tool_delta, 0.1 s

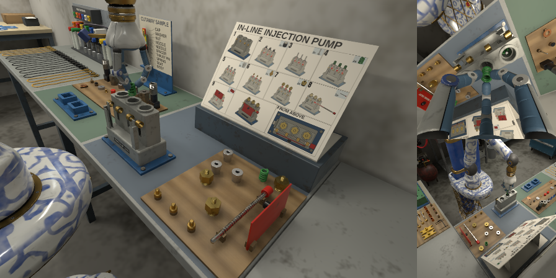R -193 221 602, 1 100 0, 29 -1 96, 17, tips 0 -17 146, 15 8 146, -14 8 146. Base. Camera 1237, 4 54 84, 100 -7 0

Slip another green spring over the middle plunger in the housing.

R500500504500500500485t500507497i492494495m509495495 B500500500
